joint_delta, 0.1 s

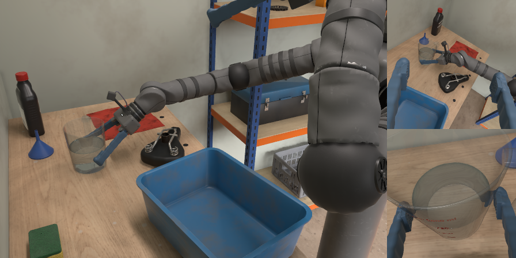R joints 66 18 -68 63 -136 41 0, 816 -19 58, 69 47 -55, 56 -83 0, 124. L joints 97 52 -27 130 -124 114 14, 404 161 520, 72 -53 -45, -54 -83 12, 124. Camera 419 888 642, 8 -88 -48, -100 -9 0

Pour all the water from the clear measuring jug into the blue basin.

R502483501470510489487500 L500500501500500500500500
